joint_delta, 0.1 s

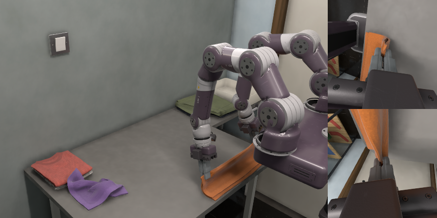R joints -6 41 47 86 -34 32 -53, 312 -227 858, -32 -33 -89, 94 -2 -33, 5. L joints -10 40 45 88 -9 25 107, 323 157 855, -29 12 -95, 96 -2 -30, 7. Torso joints 810. Base. Camera -297 1094 1667, 61 -67 -43, -73 -68 2

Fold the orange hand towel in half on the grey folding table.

R502528495474498500500495 L511535488469522511471501 B500500500
